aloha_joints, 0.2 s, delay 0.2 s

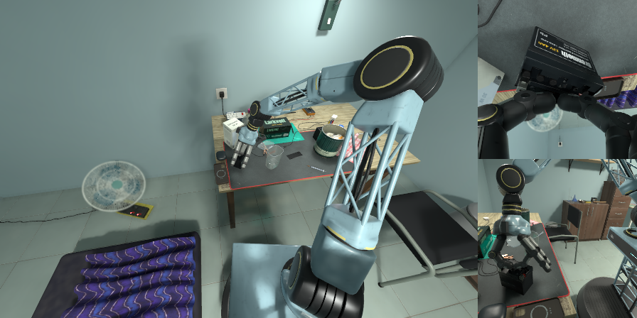R joints 24 38 48 107 -7 41 -158, 666 231 843, -4 38 -92, -100 0 5, 1, tips 0 -14 158, 30 116 165, 0 10 161, -30 117 164. Torso joints 348. Base. Head 2 48. Camera 19 206 1497, 67 2 -74, 3 -100 0
[0.423, 0.667, 0.834, 1.870, -0.130, 0.721, -2.759, 0.01, 0.000, -0.014, 0.158, 0.030, 0.116, 0.165, 0.000, 0.010, 0.161, -0.030, 0.117, 0.164, 0.348, 0.000, 0.000, 0.000, 0.034, 0.839]

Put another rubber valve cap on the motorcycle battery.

[0.437, 0.671, 0.856, 1.868, -0.146, 0.729, -2.742, 0.00, 0.000, -0.011, 0.157, 0.030, 0.108, 0.169, 0.000, 0.005, 0.159, -0.030, 0.115, 0.165, 0.347, 0.000, 0.000, 0.000, 0.035, 0.839]
